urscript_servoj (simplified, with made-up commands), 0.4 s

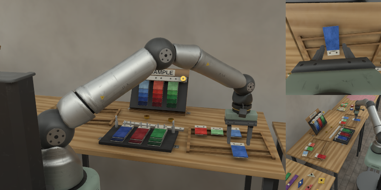R joints 50 54 -2 63 2 63 -58, 456 -522 48, 0 0 -100, -8 100 0, 60. Torso joints 512. Base. Camera -618 -448 533, 92 26 -28, 27 -96 -1
servoj([0.8791, 0.9473, -0.0396, 1.1020, 0.0411, 1.0915, -1.0048])
rq_move(116)
set_torso([0.512])
set_base([0.000, 0.000, 0.0000])

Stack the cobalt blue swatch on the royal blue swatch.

servoj([0.8829, 0.9570, -0.0394, 1.0845, 0.0413, 1.1000, -1.0085])
